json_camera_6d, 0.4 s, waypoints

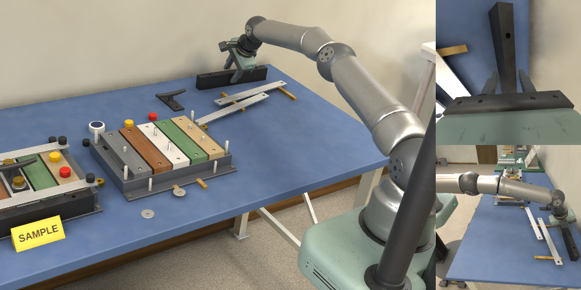R 43 -240 1873, -34 49 80, -39 -85 36, 46. Base. Camera 1592, 11 -85 -52
{"arm": {"position": [0.043, -0.240, 1.873], "rotation": [-0.856, 0.187, -0.483, -0.387, -0.850, 0.356], "gripper": 0.046}, "base": [0.000, 0.000, 0.000]}

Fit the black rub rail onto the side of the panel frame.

{"arm": {"position": [0.043, -0.239, 1.873], "rotation": [-0.856, 0.187, -0.483, -0.387, -0.850, 0.356], "gripper": 0.011}, "base": [0.000, 0.000, 0.000]}
